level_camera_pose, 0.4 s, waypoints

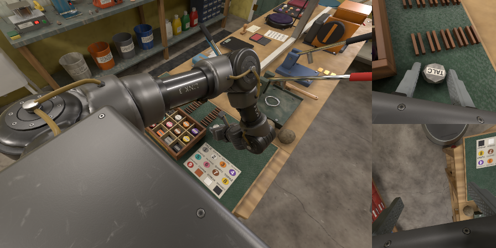R 340 271 -7, 0 100 0, -74 0 67, 110. L 148 655 431, -23 72 66, 94 0 33, 46. Base. Head 42 55. Camera 686, 0 82 57, 100 0 0
R585568248500600500426500567110 L537664358477572566594500533046 B500500500 E500500

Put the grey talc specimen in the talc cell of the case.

L537659357489592537596500528046
